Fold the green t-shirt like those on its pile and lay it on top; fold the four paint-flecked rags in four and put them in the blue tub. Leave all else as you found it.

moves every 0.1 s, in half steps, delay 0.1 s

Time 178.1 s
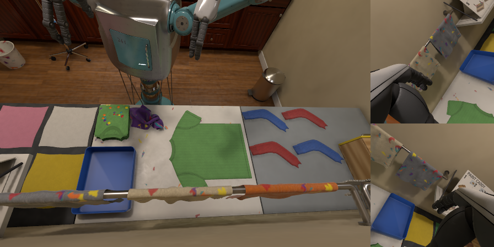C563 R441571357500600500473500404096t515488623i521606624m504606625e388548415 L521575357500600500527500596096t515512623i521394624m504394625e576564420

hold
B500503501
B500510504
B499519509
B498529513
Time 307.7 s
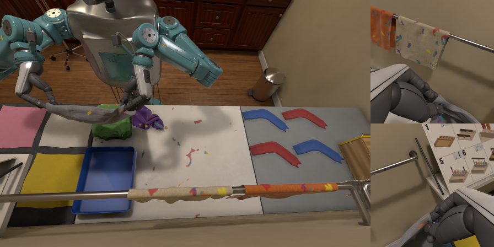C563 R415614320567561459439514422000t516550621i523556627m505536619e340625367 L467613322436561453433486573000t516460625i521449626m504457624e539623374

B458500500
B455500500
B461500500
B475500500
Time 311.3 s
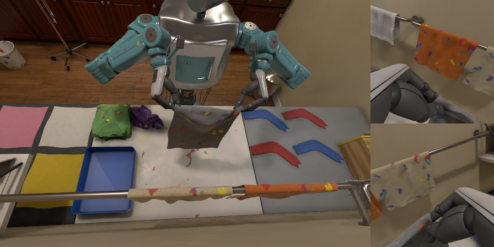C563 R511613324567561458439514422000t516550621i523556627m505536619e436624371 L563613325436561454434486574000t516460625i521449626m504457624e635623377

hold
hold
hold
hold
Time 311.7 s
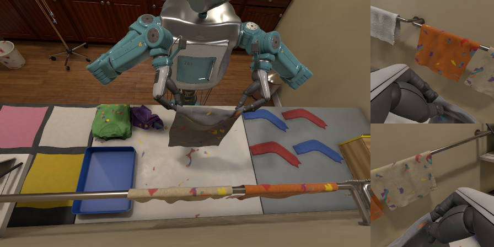C563 R511613324567561458439514422000t516550621i523556627m505536619e436624371 L562613325436561454434486574000t516460625i521449626m504457624e635623377

hold
hold
hold
hold
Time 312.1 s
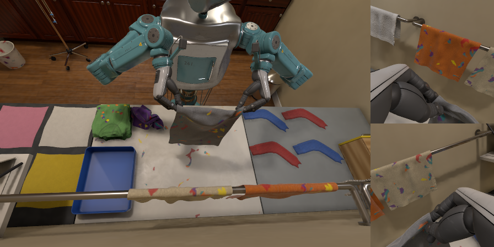C563 R511613324567561458439514422000t516550621i523556627m505536619e436625371 L563613325436561454434486574000t516460625i521449626m504457624e635623377

hold
hold
hold
hold
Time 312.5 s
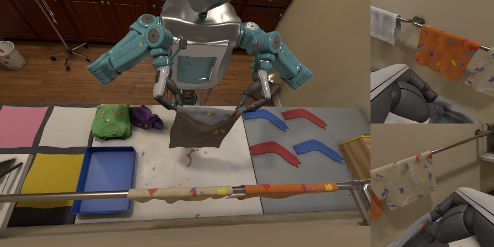C563 R511613324567561458439514422000t516550621i523556627m505536619e436625371 L563613325436561454434486574000t516460625i521449626m504457624e635623377

hold
hold
hold
hold
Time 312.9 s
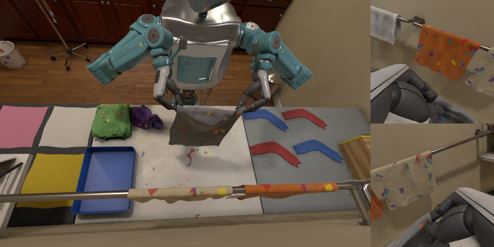C563 R511613324567561458439514422000t516550621i523556627m505536619e436625371 L563613325436561454434486574000t516460625i521449626m504457624e635623377

hold
hold
hold
hold
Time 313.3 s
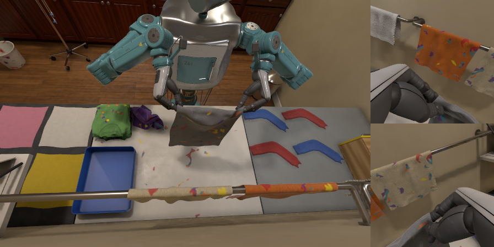C563 R511613324567561458439514422000t516550621i523556627m505536619e436625371 L563613325436561454434486574000t516460625i521449626m504457624e635623377

hold
hold
hold
hold
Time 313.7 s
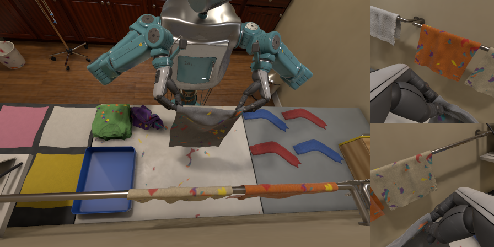C563 R511613324567561458439514422000t516550621i523556627m505536619e436625371 L563613325436561454434486574000t516460625i521449626m504457624e635623377

hold
hold
hold
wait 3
R494506514504500500500e486492508 L496506514504500500500
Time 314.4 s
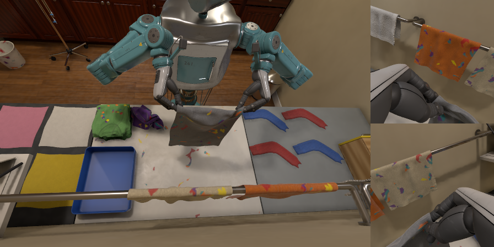C563 R511613324567561458439514422000t516550621i523556627m505536619e436625371 L563613325436561454434486574000t516460625i521449626m504457624e635623377

R489512528506500500500e473486515 L489512528506500500500e504488502
R485516536508500498500e471488517 L485514536508502500500e506480506
R485516536510498498500e471490519 L485516536510502502500e508476506
R485520534512498500500e469488521 L485520534510500502500e506478504
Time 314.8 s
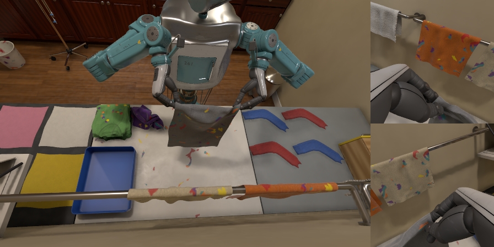C563 R509616329568562461439517423000t516550621i523556627m505536619e431622374 L560616331435563457434483573000t516460625i521449626m504457624e636619378

R483522533512498500500e471494519 L485522534510500502500e500486502
R483522533512498498500e475504517 L483522533510502500500e496494498
R483524531510498498500 L483526531512502500500e496492498
R483526527510498500500 L483526529512502502500e500486502
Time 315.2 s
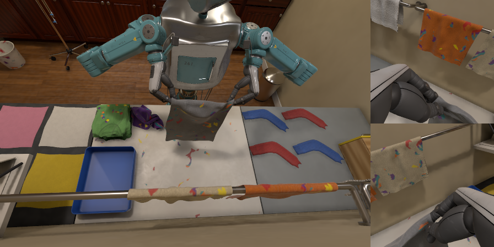C563 R505620337569565467440524423000t516550621i523556627m505536619e426622378 L557620338434565462435477572000t516460625i521449626m504457623e636617378

R483528523512498500500 L485528526512502502500e500490502
R485530522512498500500 L485530522510502500500e496504496
R485532518510498500500 L485532520510502500500
R487534516510498500500 L487534516510502500500
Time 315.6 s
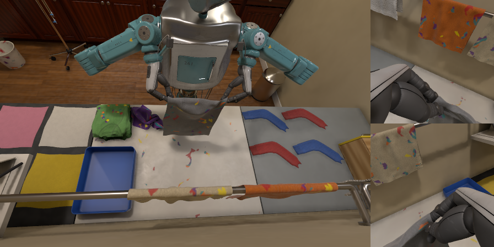C563 R502626341569567472441529425000t516550621i523556627m505536619e422624380 L554626343433567467436471571000t516460625i521449626m504457623e635616378

R490534512508498500500 L490534512508502500500
R492536510508498500500 L492536510508502498500
R492536506508498502500 L492538506506502498500
R494538502 L494538502506502498500
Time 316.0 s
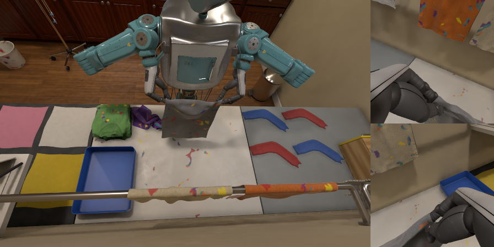C563 R500634344569569477442534426000t516551621i523556627m505536620e419629384 L552634346433569472437467570000t516460625i521449626m504457623e634621376

R498540496504498502500 L498538498504502498500
R500542486504498504500 L500542486502502498500
R501542472 L501544472502502496500
R501544460502500502500 L501544460
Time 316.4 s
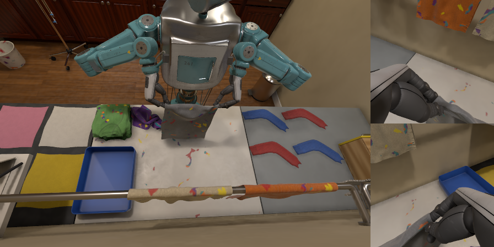C563 R499643343568571480442534426000t516551621i523556627m505536620e418633386 L551643345434570475437466570000t516460625i521449626m504457623e634626377

R502546454502500502500 L502544454502500498500
R502546454 L504544454502500498500
R501542456500498502500 L503544458502502498500
R501542460500498504500 L501544460500502498500
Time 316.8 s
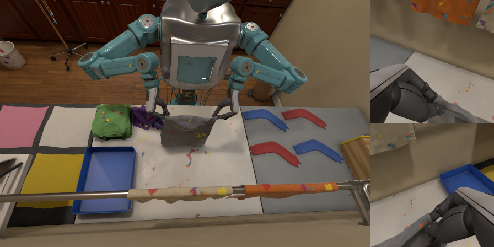C563 R500652334567572482442535426000t516551621i523556627m505536620e419638385 L551652336435572477437466570000t516460625i521449626m504457623e634631377

R501542460500498504500 L501542460500502498500
R501542460500498502500 L501540460500502498500
R501540460498498502500 L501540460498502498500
R501538462498498504500 L501538462498504496500
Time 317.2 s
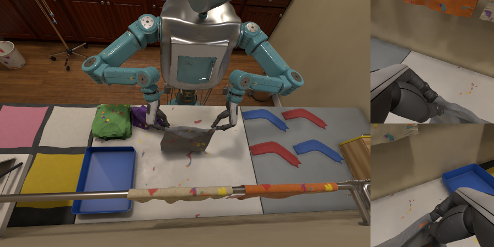C563 R500661325566573483443534425000t515551621i523556627m505536620e422642384 L552661327436573478438466571000t516460625i521449626m504457623e634636377

R503538462498496504500 L501538462
R503536462 L501538462498502498500
R501536462500498502500 L501536462498502498500
R501534464500498504500 L501534464500504496500
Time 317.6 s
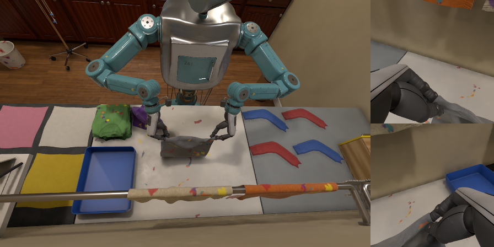C563 R500669317565575484444532423000t515551621i523556627m505536620e425645383 L552669319437575479439468572000t516460625i521449626m504457623e632640377

R501534464498498504500 L501532464
R501532466498498504500 L501532464498502496500
R501530466500498504500 L501530466498502496500
R501528468500498502500 L501528468498502496500
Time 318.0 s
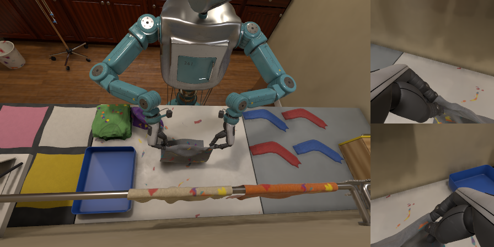C563 R501676310563576484445530422000t515551621i523556627m505536620e428648381 L552676312439576480439470574000t516460625i521449626m504457623e629642376

R501528470498498502500 L503528468500502496500
R501526470498498504500 L501526470500502496500
R501524472500498504500 L499524472e488500494
R501522474500498504500 L501522474498502498500
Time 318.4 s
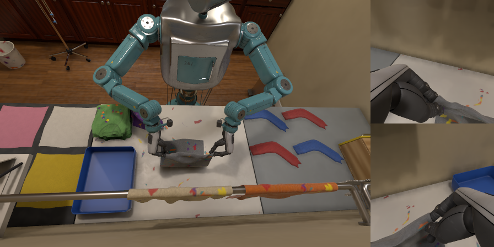C563 R501682303561578485446528421000t515551621i523556627m505536620e432650379 L552682305440578481440472575000t516460625i521449626m504457623e626643374

R501520476 L501520476498502498500
R501518478498498502500 L501518478498502496500
R501516480 L501516482
R500510488500500502500 L500508488
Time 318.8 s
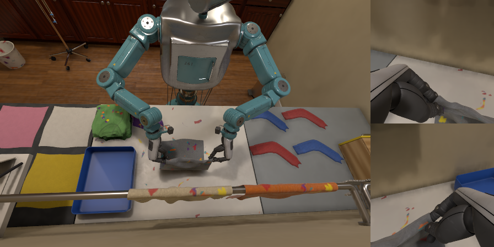C563 R501686298560579486446527420000t515551621i523556627m505536620e435651377 L553686300442579481440474576000t516460625i521449626m504457623e623644373

R500504496500500502500
L500500500
hold
hold
hold
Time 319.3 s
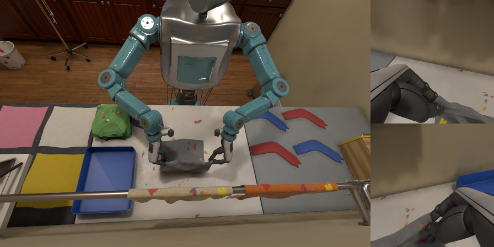C563 R501687297560579486446526420000t515551621i523556627m505536620e435651377 L553687299442579481440474576000t516460625i521449626m504457623e623644373

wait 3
R498502508502500500500 L500502508502500500500
R495504518504500500500 L497504518504500500500
R493506524504500498500 L495506526504498502500
R491508526504500498500 L493508528504498502500
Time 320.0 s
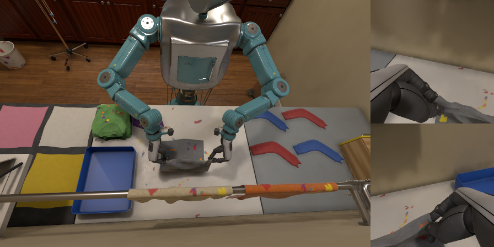C563 R500688300560579487446528420000t515551621i523556627m505536620e433651378 L552687302441579482440473575000t516460625i521449626m504457623e624645374

R491510528506500498500e482496513 L493510528506498502500
R491514530508500498500 L493512530506496502500
R493516532508500498500 L495514532506496502500
R493518532506500498500 L495518536506498502500
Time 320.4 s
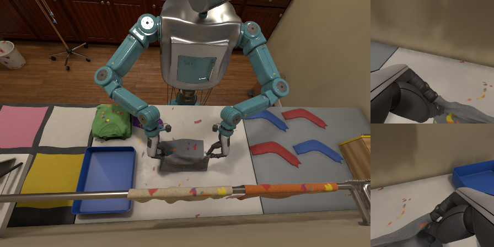C563 R499690307561579491447532422000t515551621i523556627m505536620e430652381 L551690309441579484439469572000t516460625i521449626m504457623e625647375

R493518532506500498500 L493518534506498502500
R493522532508500500500 L493520534508496500500
R491524532508500500500 L493524534508496500500
R493528532506502500500 L493526534506498502500e504510504
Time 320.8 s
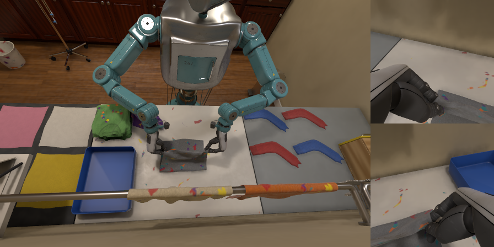C563 R497695313561579494447536423000t514551621i523555627m505537620e427653385 L549694316440579486437465569000t516460625i521449626m504457623e626650377

R493530534506502498500 L495530534506498502500e506510506
R495532532506502498500 L495532534506498502500
R495532530506504500500 L495534532506496502500
R495534530506504500500 L495536530506496500500
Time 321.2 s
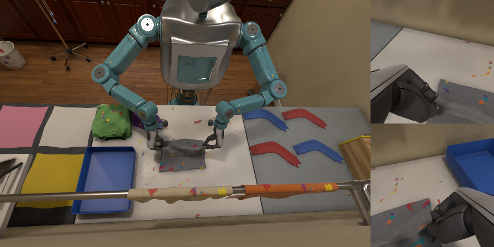C563 R496700319562578496446539426000t514551621i523555627m505537620e424655388 L548700322439579488437462567000t516460625i521449626m504457623e626652378

R495534530506504500500 L495536530508498500500
R495532528506504500500 L495534530506498502500
R497530526506504498500 L497532528506498502500
R497530524506502498500 L499530524506496502500
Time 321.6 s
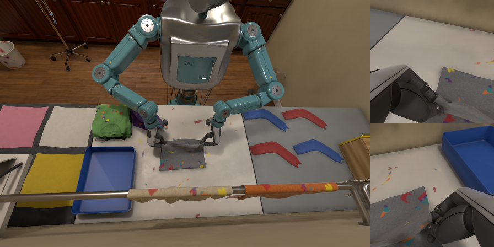C563 R495708326562578498443543429000t514551621i523555627m505537620e423658392 L547708329439578490436458564000t516460625i521449626m504457623e626657381

R497528522506502500500e494502508 L497528522506496500500
R497528522506504500500 L497528522506498500500
R499526520 L499526520504498502500
R499524518504502498500 L499524518504498502500
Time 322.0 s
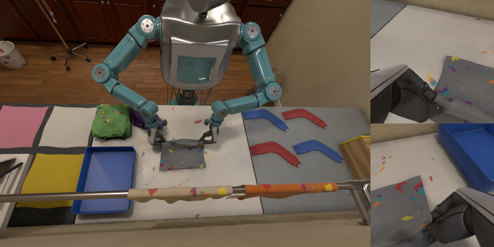C563 R495714331562578499442545432000t514551621i523555627m505537620e422659394 L547714334438578492435455561000t516460625i521449626m504457623e626660382

R500520514504502498500 L499522516504498500500e500504504
R500518512504502500500 L498518512504498500500
R500510508502502500500 L500510506
hold
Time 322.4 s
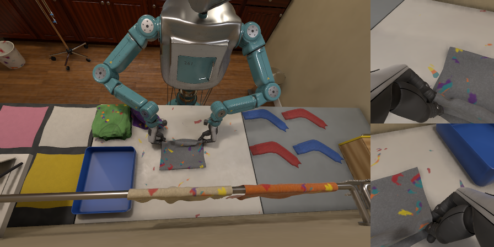C563 R494717333563578500442547434000t514551621i523555627m505537620e422660395 L547717336438578493434453559000t516460625i521449626m504458623e626661383

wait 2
R498500502t505522487i495471486m500500499 L500498502t504465482m501507496
Rt503512493i496480491m499506502 L502500504t502476489i498515493m500499499
R498500504t501490501i498499497m498520505 L502500504t500498497i500497499m500484502
R498500504t501476504i500512499m498530507 L502500504t500514500i500484501m500479503
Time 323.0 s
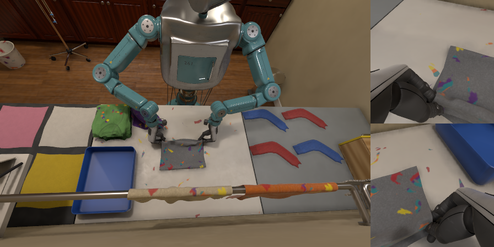C563 R494717334563578500442547434000t514551620i523555627m505538619e421660395 L547717337438578493434453559000t516460625i521449626m504456623e627662384

R496500504t501472505i500516500m499530508 L502500504t499518500i500482499m500475502
R496500504t500466505i498514498m499522506 L502500506t500518501i499483499m500483501
R498500504t500486501i498507499m501510500 L502500506t500508500i500493499m500492500
R496500506t500497500i499501499 L506500506t500501500
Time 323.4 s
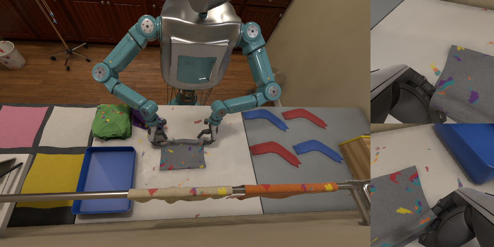C563 R494717334563578500442547434025t515526625i522569626m504564625e421660396 L547717338438578493434453559027t515475624i521432625m504433625e627662384

R489492516t500503500m500506501 L512492514i500501500
R481482525m500505501 L517482527m500497500
R479476529m500501501 L519476531m500499500
R481476525m500499500 L517476527
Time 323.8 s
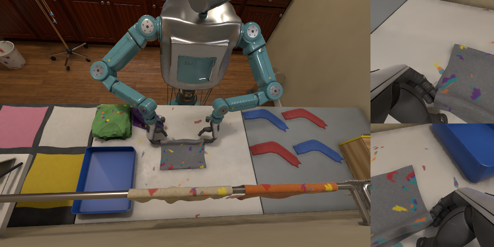C563 R491715338563578500441547434032t516524624i521570625m504571625e416658399 L550715342438578493434453559031t515476624i521430625m504430625e631661386

R488480514 L511480516m500501500
R494482504500498502500 L504482506
R498482500500494502500 L500484500500504498500
R500482496500492504500 L500484498500506496500
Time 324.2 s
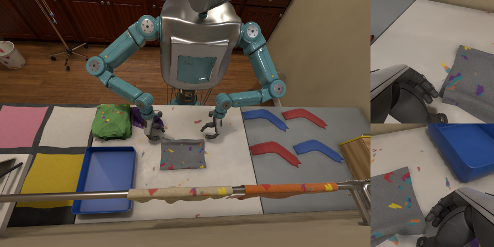C563 R489711341562578500441547434031t516524624i521570625m504570625e414656401 L552711345438578493434453559031t515476624i521430625m504430625e633660387

R502482494500490504500 L498484498500510494500
R502482492500486506500 L498484498500512494500
R500482490498482508500 L498484498498516492500e495478484
R502482490498480510500 L498482498498518490500
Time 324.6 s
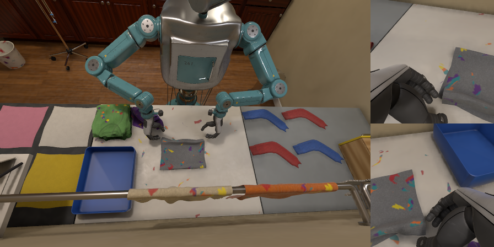C563 R489707340559581505446544428031t516524624i521570625m504570625e415653399 L552707345441581497437456564031t515476624i521430625m504430625e633656384

R502482488496478512500 L496482498498520488500
R502484486496474512500 L496484498498522486500
R504484486496472512500 L496486498498524486500
R505484484496470514500 L496486498498526486500
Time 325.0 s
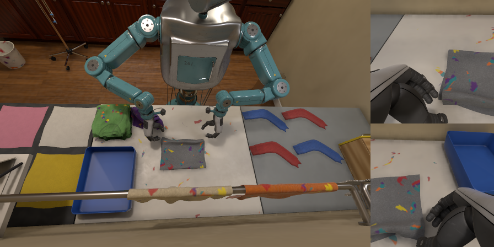C563 R489703338551585512456538419031t516524624i521570625m504570625e416652395 L551704344449586504443462573031t515476624i521430625m504430625e632652381

R505484482494468514500e507482480 L496484496497528484500
R505484482492466514500 L496486496495530484500
R503484482492466514500 L496488498495530484500
R505486482490464514500 L494488498495530484500
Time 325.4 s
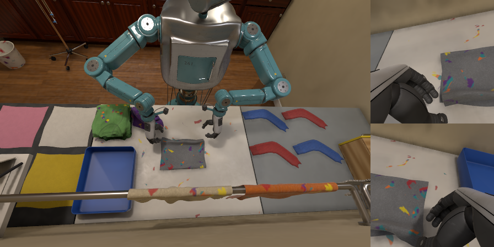C563 R489700334538591518473530408031t516524624i521570625m504570625e418649391 L551701344460591511456470585031t515476624i521430625m504430625e630648378

R505488482490464514500 L494488498493532484500
R505490482490464514500 L494490498492532486500
R505490482490466514500 L494492500492530486500
R505492482490466512500 L494492498492530488500e496480492
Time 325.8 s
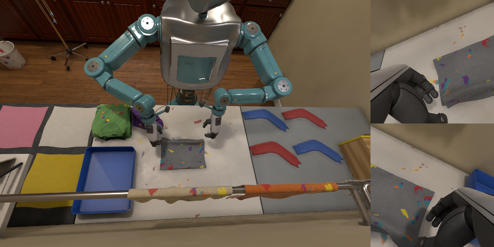C563 R490698331525595520492522403031t516524624i521570625m504570625e419647389 L550699344472595514471478593031t515476624i521430625m504430625e628645377

R505494482490468510500 L494494498492530490500e500480494
R503496482492468508500 L496496500494528492500
R505498484492470508500 L496498500494526494500
R505498484492472506500 L496500498494526494500
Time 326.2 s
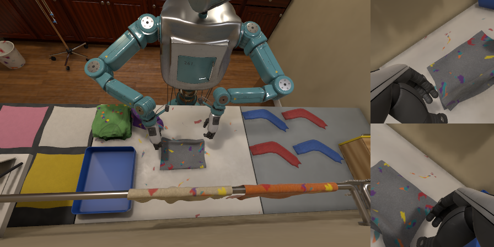C563 R490697327512598517517515403031t516524624i521570625m504570625e421646386 L550698344484598514493485599031t515476624i521430625m504430625e628642375

R505498484492474506500 L494500498494526494500
R505500484494474506500 L494500498494526496500
R507500484494474506500 L494500498496526496500
R507500484494474506500 L494500498496526496500
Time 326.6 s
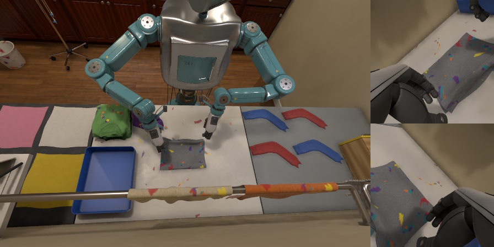C563 R491697323505599514535511407031t516524624i521570625m504570625e423645385 L549698343490599512511489599031t515476624i521430625m504430625e629640375

R509500484492474504500 L492500498494526498500
R509502484492474504500 L490500498494526498500
R511500484492474504500 L490500496494526498500
R513500484494474504500 L490500496494526498500e500488496
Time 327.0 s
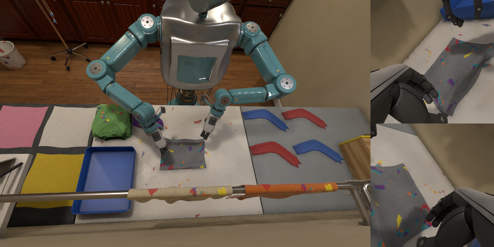C563 R492697320499600509552508415031t516524624i521570625m504570625e424645383 L547698342495599510529492595031t515476624i521430625m504430625e629640375

R513502484494474502500e510494488 L492500496496526498500
R513502484492476502500 L490500498496526498500
R513500482492476502500 L488500498494526498500
R512502486494478502500 L488502498496526500500
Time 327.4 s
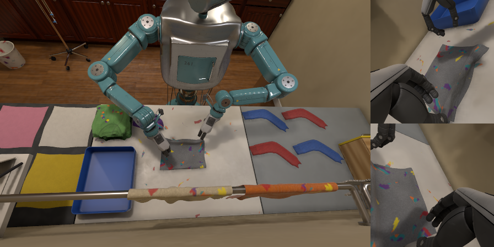C563 R495697316496600503567505426031t516524624i521570625m504570625e427645380 L545698342498600507547495588031t515476624i521430625m504430625e629637375

R506502490496486502500 L494502496498516500500
R502500496498494500500
hold
hold
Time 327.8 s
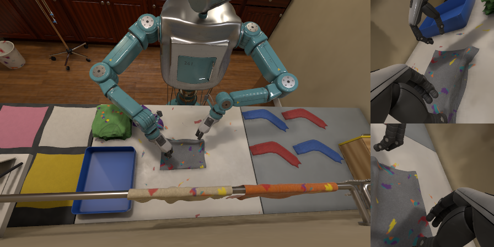C563 R496697314496600500573504432031t516524624i521570625m504570625e428645380 L544699341499600505555496583031t515476624i521430625m504430625e629637375

hold
R506502494498490502500 L496500500498510500500
R512504488496482502500 L490502498496522500500
R515504484494478502500 L488502496496526500500
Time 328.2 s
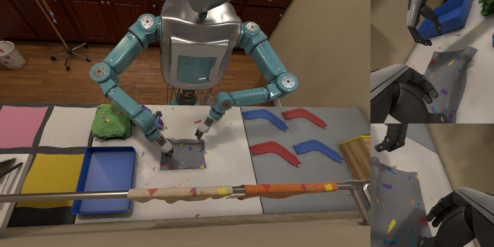C563 R497698313495600499577503437031t516524624i521570625m504570625e429645379 L543699341500600504561497579031t515476624i521430625m504430625e629637375

R513502482494476500500 L488502496498526500500
R515502484494476500500 L488502496498526500500
R515504484494478502500 L488502496496524500500
R515506484494480502500 L488502496496524500500
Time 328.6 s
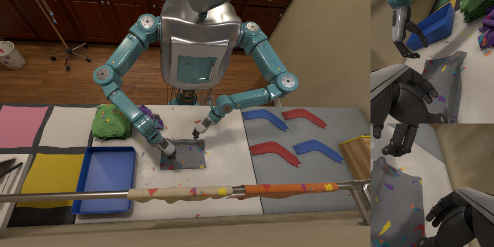C563 R500698310495600494586501449031t516524624i521570625m504570625e432646377 L541699340500600502573498568031t515476624i521430625m504430625e628636374

R515504484496480500500 L488502496498524500500
R514504486496480500500 L488504496500524500500
R512504486496480502500 L490504496500522500500
R512506486496480502500 L490504496498522502500e490490494
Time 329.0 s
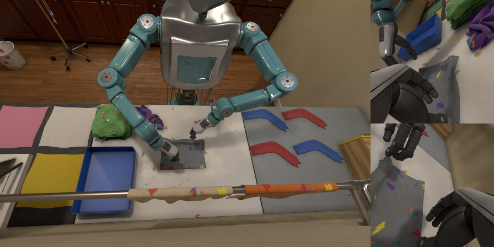C563 R503699306495599490593501463031t516524624i521570625m504570625e438647374 L538700339501600501585499553031t515476624i521430625m504430625e626635373

R512506486496480500500 L490502496498522502500
R512506486496482500500 L490502496500520500500
R512504488498484500500 L490504498500518500500
R506502492 L494502498500512500500
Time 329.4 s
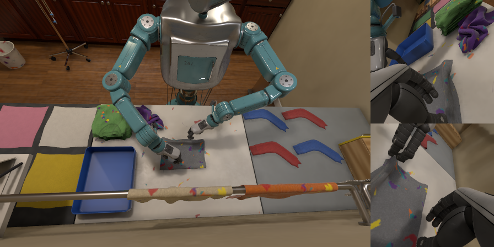C563 R506701304497599487597500476031t516524624i521570625m504570625e443648371 L536700338500600500592500540031t515476624i521430625m504430625e624633371

hold
hold
R500500500
hold
R512506498498496500500t500498500i500502500m500502500 L488506498500506500500t500503500i500498500m500498500
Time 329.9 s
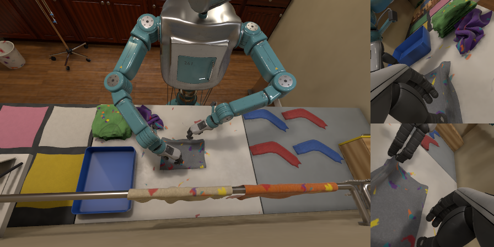C563 R506701303497599487597500477031t516524624i521570625m504570625e444648371 L536700338500600500593500538031t515476624i521430625m504430625e623633371

R532512497496488502500 L470512491500516500500
R548520498496482502500 L454520486500524500500t500502500
R552528496496482500500 L450528484500528500500
R548534498498484500500 L454534486500526500500
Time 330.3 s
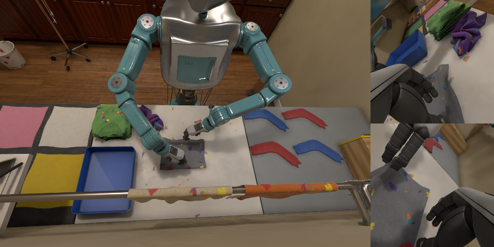C563 R512703303497599485599500485034t515522624i521572625m504571625e449649369 L531703336500600500596500528035t515478624i521428625m504429625e617635369

R540538497498488500500 L460538489500520500500
R530542499498490500500 L470542491498514500500
R518546499 L482546493
R510546498 L490548496
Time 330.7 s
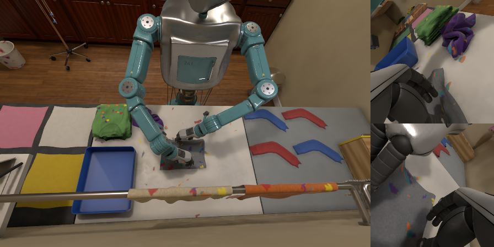C563 R521712302499599483600500495035t515522624i521572625m504572625e461654368 L522712334500600500599500512035t515478624i521428625m504428625e605645368

R506546500 L496548498e484524503
R504536502 L498536500e488516504
R500518500 L500518500e494508502
hold
